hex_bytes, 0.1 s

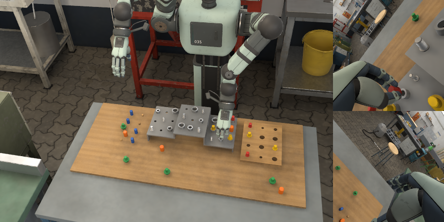R -219 849 1091, 0 100 0, -23 0 -97, 81, tips 13 -10 103, 18 89 104, 3 90 105, -11 90 102. L 145 1165 1003, 0 100 1, 23 -1 97, 6, tips 13 -29 105, 20 -48 106, 5 -48 105, -8 -35 49. Base. Camera 2103, -5 71 70, 100 7 0

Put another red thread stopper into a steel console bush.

8048018008008008000008008008008008008008008008008008008007FD8018307F68067F2FFF800800800800800800800800800800800800800800800
